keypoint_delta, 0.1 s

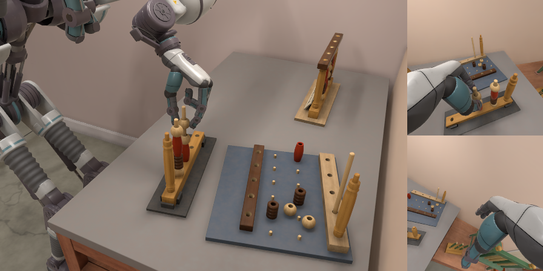R -195 116 421, 0 100 0, 89 0 -46, 119, tips 21 -14 152, 30 130 154, 6 130 155. L -45 462 735, -14 93 -35, -97 -5 26, 13, tips 21 -34 153, 23 -78 155, 9 -55 80. Base. Camera 627, 0 57 82, 100 0 0

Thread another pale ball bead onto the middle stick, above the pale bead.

R500500500t500500500 L500519501512501495488500502t502492498i502509498m500500500 B500500500
